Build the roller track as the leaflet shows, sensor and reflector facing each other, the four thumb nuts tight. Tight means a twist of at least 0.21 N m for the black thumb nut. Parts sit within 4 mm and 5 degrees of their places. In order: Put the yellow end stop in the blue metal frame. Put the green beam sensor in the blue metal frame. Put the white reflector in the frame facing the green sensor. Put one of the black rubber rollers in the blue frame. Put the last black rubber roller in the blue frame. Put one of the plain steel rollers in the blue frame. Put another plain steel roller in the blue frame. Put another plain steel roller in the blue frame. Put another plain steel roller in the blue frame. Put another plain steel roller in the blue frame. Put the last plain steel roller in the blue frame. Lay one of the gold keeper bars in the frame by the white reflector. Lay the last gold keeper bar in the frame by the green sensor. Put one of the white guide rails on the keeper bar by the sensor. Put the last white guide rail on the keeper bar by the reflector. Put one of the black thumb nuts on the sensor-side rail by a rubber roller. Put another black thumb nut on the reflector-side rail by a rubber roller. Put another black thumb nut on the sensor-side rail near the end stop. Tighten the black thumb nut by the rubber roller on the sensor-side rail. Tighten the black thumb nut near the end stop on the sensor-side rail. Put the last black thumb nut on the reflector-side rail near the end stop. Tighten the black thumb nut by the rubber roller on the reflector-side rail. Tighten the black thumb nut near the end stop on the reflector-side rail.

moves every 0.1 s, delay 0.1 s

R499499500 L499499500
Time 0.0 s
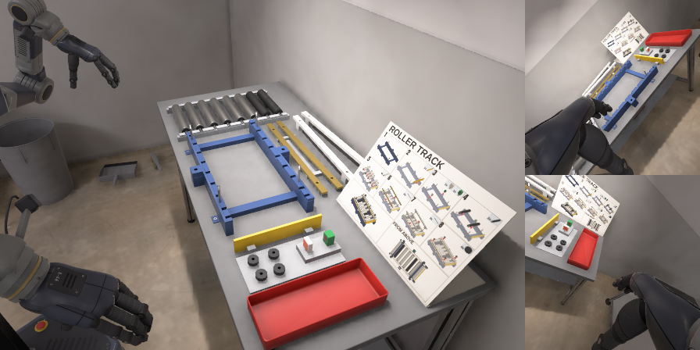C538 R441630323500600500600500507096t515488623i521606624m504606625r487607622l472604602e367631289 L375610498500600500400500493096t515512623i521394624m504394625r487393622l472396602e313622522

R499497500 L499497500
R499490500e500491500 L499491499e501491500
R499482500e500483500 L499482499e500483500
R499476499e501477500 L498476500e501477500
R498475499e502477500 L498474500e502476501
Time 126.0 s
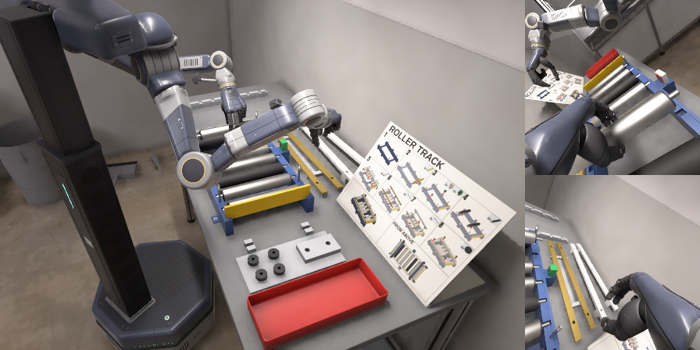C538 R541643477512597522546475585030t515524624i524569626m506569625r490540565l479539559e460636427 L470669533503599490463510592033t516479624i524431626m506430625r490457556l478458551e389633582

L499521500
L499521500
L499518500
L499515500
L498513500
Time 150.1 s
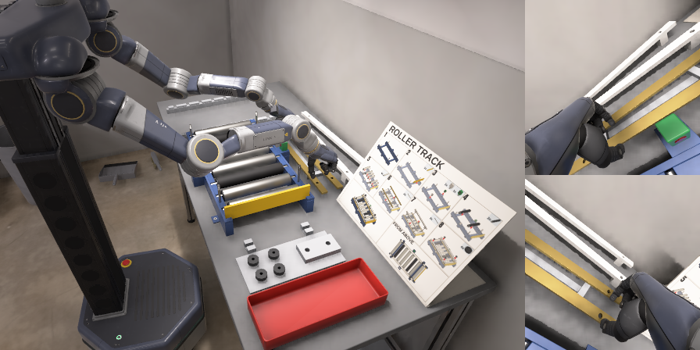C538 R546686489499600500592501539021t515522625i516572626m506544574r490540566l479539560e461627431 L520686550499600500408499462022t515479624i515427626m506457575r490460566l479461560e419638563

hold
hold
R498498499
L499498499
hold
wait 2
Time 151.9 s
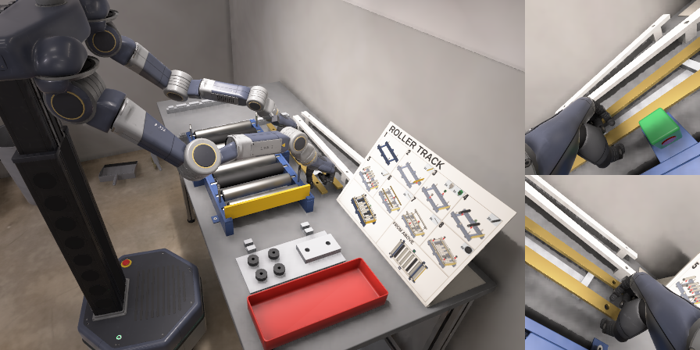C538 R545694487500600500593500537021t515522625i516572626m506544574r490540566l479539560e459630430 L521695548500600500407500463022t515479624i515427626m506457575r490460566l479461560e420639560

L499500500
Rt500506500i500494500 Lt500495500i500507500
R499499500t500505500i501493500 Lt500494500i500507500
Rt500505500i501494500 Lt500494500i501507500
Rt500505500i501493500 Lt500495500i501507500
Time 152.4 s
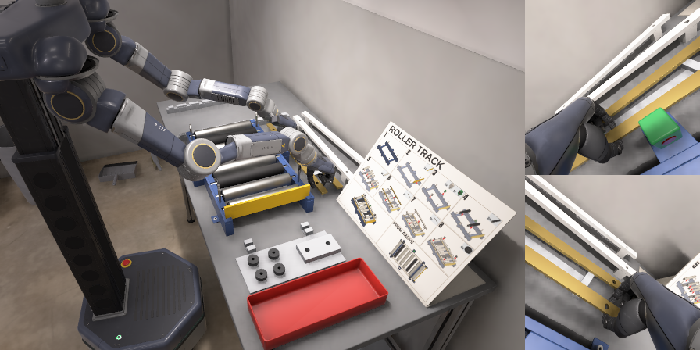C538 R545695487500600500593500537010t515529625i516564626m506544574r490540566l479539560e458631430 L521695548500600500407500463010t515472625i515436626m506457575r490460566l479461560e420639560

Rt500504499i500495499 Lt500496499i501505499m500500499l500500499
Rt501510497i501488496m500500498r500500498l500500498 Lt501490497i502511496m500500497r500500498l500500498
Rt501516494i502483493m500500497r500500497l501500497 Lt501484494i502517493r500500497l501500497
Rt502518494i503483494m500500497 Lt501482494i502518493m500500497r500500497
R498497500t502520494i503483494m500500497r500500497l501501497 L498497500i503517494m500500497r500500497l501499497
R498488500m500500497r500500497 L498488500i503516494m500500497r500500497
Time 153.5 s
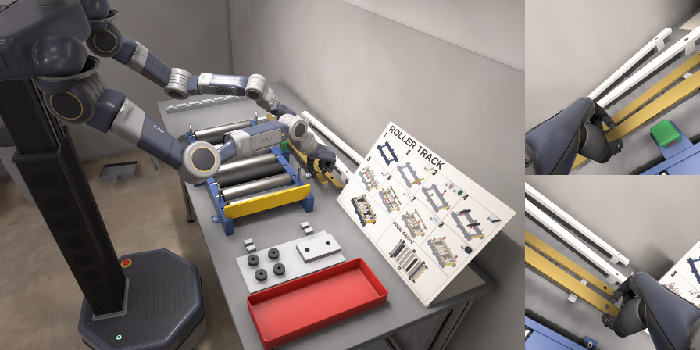C538 R544681486500600500593500537007t515531624i516562626m506544567r490540559l479540554e459629425 L520681548500600500407500463007t515470624i516439626m507456567r490460559l479460554e420638563

R473456490m500500497r500501498l500501498e496500480 L474455489m500500497l500499498e497498507
R467461487e493503478 L467460486m500499498r499499499e495501506
R461469484 L461468483e492505504
R456476482m500501499r500501499l500501499 L457475482e489508502
R453483481 L454483480m500500499r500499499l500499499e487510499
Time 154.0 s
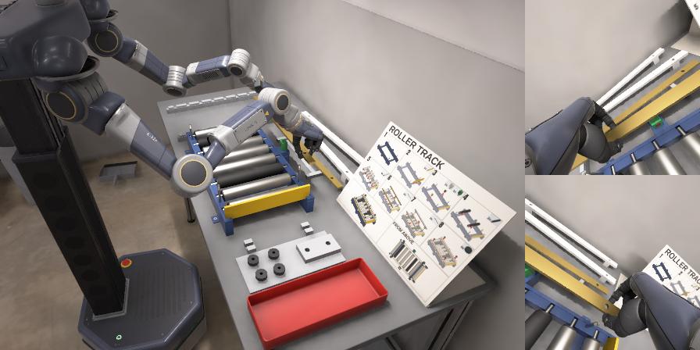C538 R527657479501600500593499537007t515531624i516562626m506544563r490541557l478541551e454632410 L503658540501600500407501463008t515470624i516439626m507455563r490459557l478459551e415639567

R452489481 L452488480e485512497
R451494480 L451493479e484514495
R450497480 L450497479e483514493
R450499480 L450500479e482515492
R450501480 L451501480e482514490
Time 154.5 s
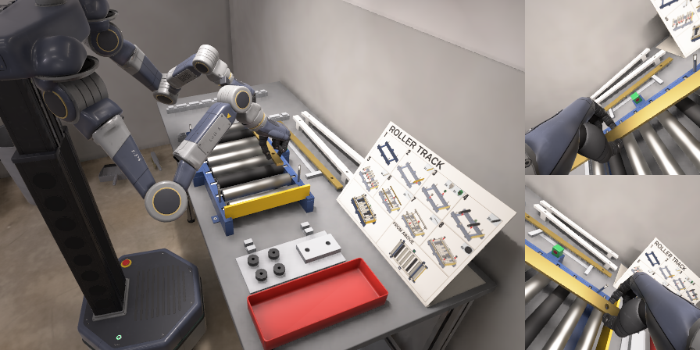C538 R502653467501600501593499537008t515531624i516562626m506545563r490542556l478542551e437643400 L478653529501600500407501463008t515470624i516439625m507455563r490458556l478458551e405647564

R451504480 L451502479e481514488
R451505480 L451504480e479514487
R453507482 L453507481e477514487
R458510483 L458509483e474513487
R467513487e448515515 L467512487500500501500e472511488
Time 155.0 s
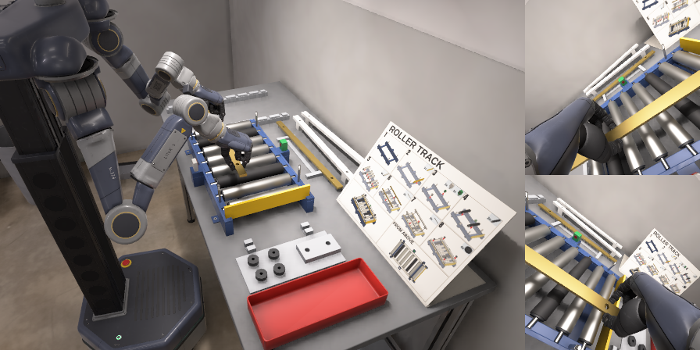C538 R479655457501600501593499537008t516531624i516562626m506545563r490542556l478542551e416652399 L455655518501600500407501463008t516470624i516439625m507455563r490458556l478458551e395654558

R476514491e460504501 L475514491e472509491
R483516494e474493481 L483516493e476505498
R490518496e484486470 L491517495
R494516498e492487475 L495515498
Re497494488 L497507499
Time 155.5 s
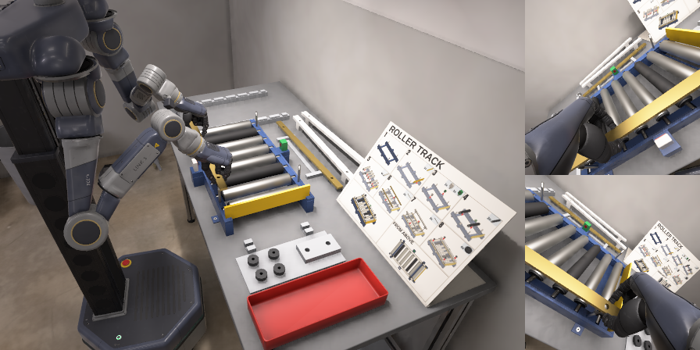C538 R467663452500600500593500537008t516531624i516562626m506545563r490542556l478542551e396653395 L443663513500600500407500463008t516470624i516439625m507455563r490458556l478458551e382657556

L498501500
hold
hold
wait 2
R499500501
hold
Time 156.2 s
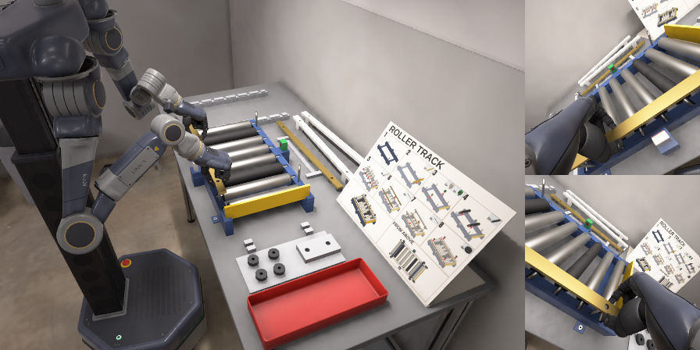C538 R467665452500600500593500537008t515531624i516562626m506545563r490542556l478542551e396651392 L443665513500600500407500463008t516470624i516439625m507455563r490458556l478458551e381656558

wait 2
R499501501500500499500 L499500500
R499503500500500498500e498494490 L499502499500500498500
R498504500e498491486 L499504499
R498505500501500499500e500491487 L498505500
R499505500e501492489 L499505500
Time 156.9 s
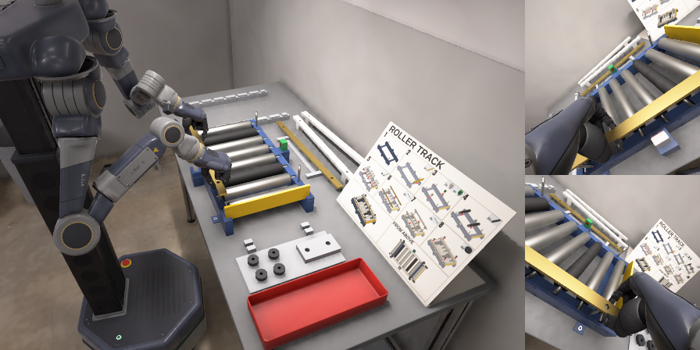C538 R467666452502600500593498537008t515531624i516562626m506545563r490542556l478542551e395648387 L443666513501600500407501463008t515470624i516439625m507455563r490458556l478458551e381655561

R499505500e503493490 L499505500
R499505500e503493491 L499505500
R499505501e503493491 L499505500
R499505501e504493491 L499505500
R498505500e504493492 L499505500
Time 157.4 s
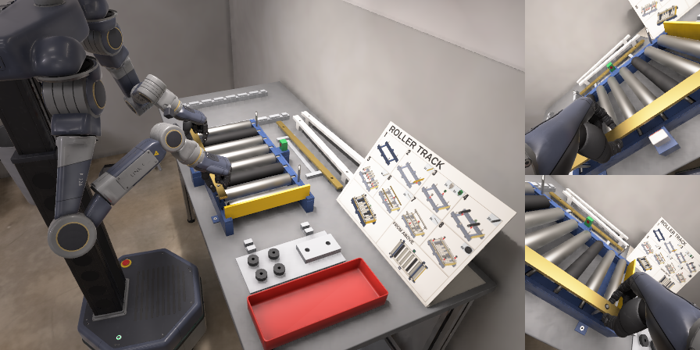C538 R467669452502600501593498537008t515531624i516562626m506545563r490542556l478542551e396645383 L443669513501600500407501463008t515470624i516439625m507455563r490458556l478458551e381654563

R498505500e504493492 L499505500
R499505500e504493493 L499504500
R499505501e505493493 L499504500t503483495r500499500
R499505501e505493493 L499505500
R499505500e505493493 L499505500
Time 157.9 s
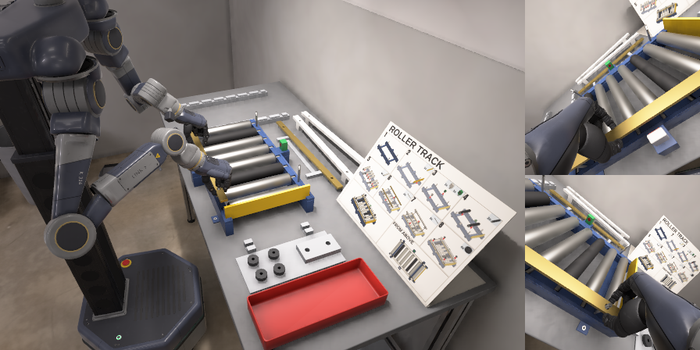C538 R467673452502600501593498537008t515531624i516562626m506545563r490542556l478542551e398641378 L443672513501600500407501463008t515470624i516439625m507455563r490458556l478458551e381653565

R499505500e505494494 L499505500
R498505500e505494494 L499505499
R499504501e506493494 L499505500
R499505501e506493495 L499504500
R498505501e505494495 L499504500
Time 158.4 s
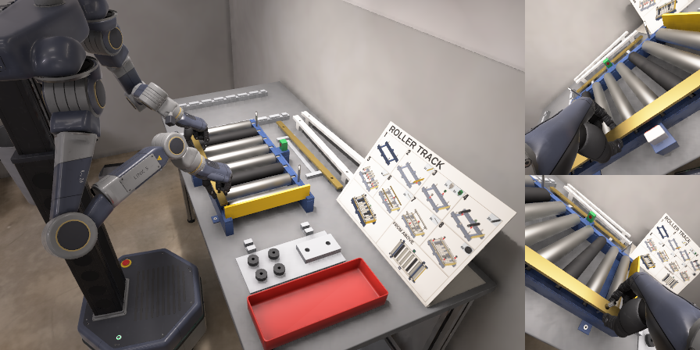C538 R467676452502600501593498537008t515531624i516562626m506545563r490542556l478542551e402637374 L443676513501600500407501463008t516470624i516439625m507455563r490457556l478458550e381652568

R498505500e506493495 L499505500
R499505500e506494495 L499505500
R499505501e506494496 L499505500
R499505500e507494496 L499505500
R499505500t503517495r499501500e505495497 L499504500
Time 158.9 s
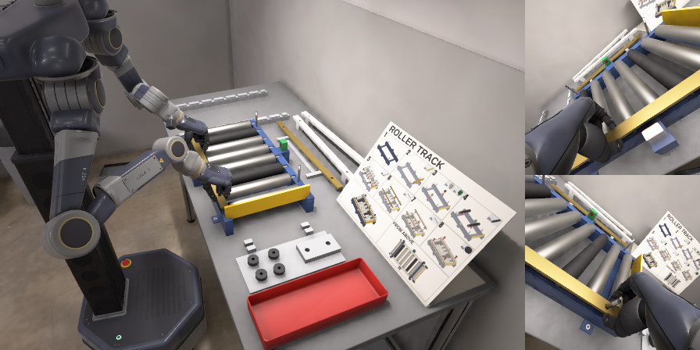C538 R467679452502600501593498537008t515531624i516562626m506545563r490542556l478542551e404634372 L443679513501600500407501463008t516470624i516439625m507455563r490457556l478458550e381651569

R499505501 L499504500
R499504500 L499505500
R498505500 L499505500
R499505500 L499505500
R499505501 L499505500
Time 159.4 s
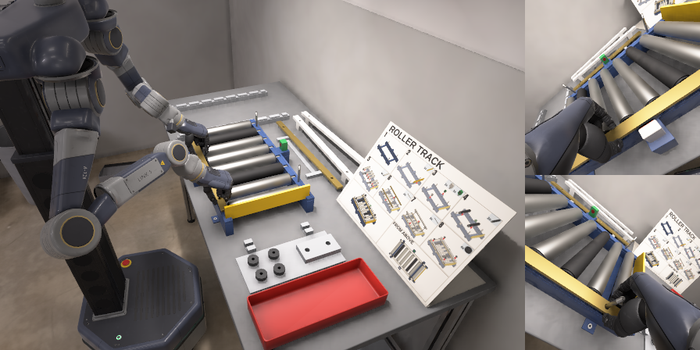C538 R467682452502600501593498537008t515531624i516562626m506545563r490543556l478542551e405633371 L443682513501600500407501463008t516470624i516439625m507455563r490457556l478458550e381650570

R499503501 L499503500
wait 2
Rt502509498i501490497 Lt502491498i501509498
Rt499500500i500499500 Lt500501500i500501500
Rt500499500i500502500 Lt500501500i500499500
Rt500498500i500503500 Lt500503500i500498500
Rt501497500i500503500 Lt500503500i500497500
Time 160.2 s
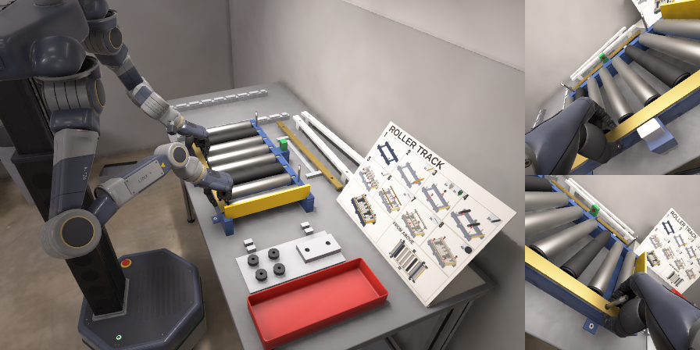C538 R467683452502600501593498537010t515529625i516564626m506545563r490543556l478542551e404633371 L443683513501600500407501463011t515472624i516437626m507455563r490457556l478458550e380650571

Rt501492500i500508500m500500502r500499502l500499501 Lt500506500i500492500m500500502r500501502l500501501
R499499500t500495500i500506500m500501504r501497503l501497503 Lt500504500i500493499m500503504r500500504l501503503
Ri499504499m500498507r500498506l500499504 Lm500502508r500501504l500502504
Rm500498508r500499504l500500504 Lm500501507r500503504l500500505
Rm500499506r500500503l501499504 Lm500499506r500502504l501501505
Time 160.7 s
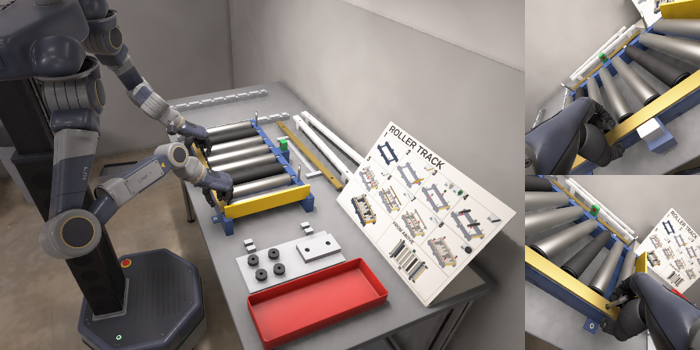C538 R467683452502600501593498537020t516523625i516571626m506545567r490540560l478540554e404633372 L443683513501600500407501463019t515477624i516429625m507458567r490458560l478460553e380650571

Rm500500502r500500502l501499504 L499500501r500502503l501501504
Ri500499500m500500502r500500502l501499503 Lm500499502r500500502
Rr500500502l500500502 Lr500500502l500500502
Rr500500502 Ll500500501
R499493500r500500502 L499497500r500500502
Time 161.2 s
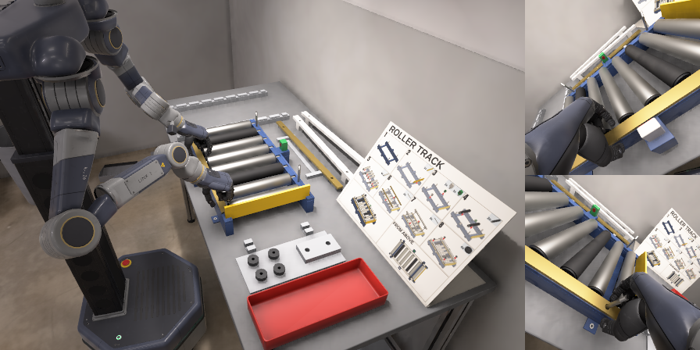C538 R467683452502600501593498537019t515523625i515571625m506543574r490540564l479539559e404633372 L443684513501600500407501463020t515478624i516429625m507456574r490460565l479461559e380650571

R499482500 L499492500
R498470500 L499486500
R499461500 L499483500
R499459500 L499482500
R499463500 L499482500
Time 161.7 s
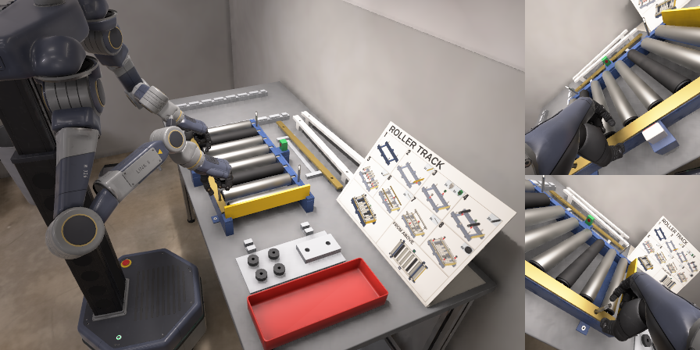C538 R467667452502600501593498537019t515523625i515571625m506543574r490540566l478539559e409631371 L443676513501600500407501463020t515478624i516429625m507456574r490460566l479461560e381652568

R499474500 L498487500
R499488501 L498494500
hold
hold
hold
B503499502
